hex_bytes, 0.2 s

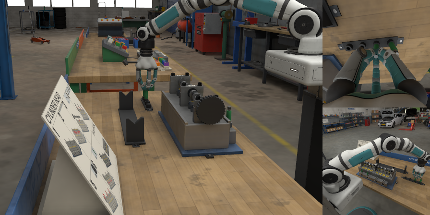R -68 386 1788, 0 100 0, 78 0 63, 7, tips 0 -11 147, 10 -3 149, 6 9 148, -7 9 148, -11 -4 148. Base. Camera 466, 0 26 96, 100 -1 0

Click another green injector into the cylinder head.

7DF7FD6A0800800800F5C8008707B876883577F7AB77678B85477F78789A83178D800800800
